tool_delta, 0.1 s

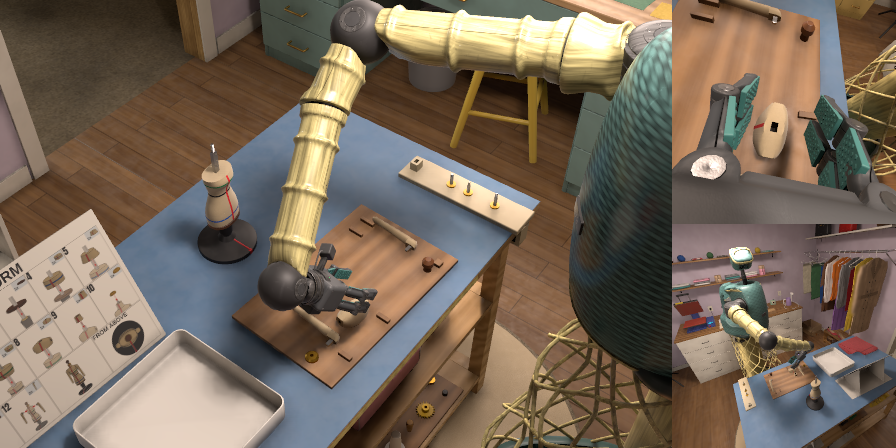R 9 1308 1081, 54 67 51, 68 1 -73, 60. Base. Camera 1400, -1 72 69, 100 2 0

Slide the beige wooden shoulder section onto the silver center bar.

R486499517
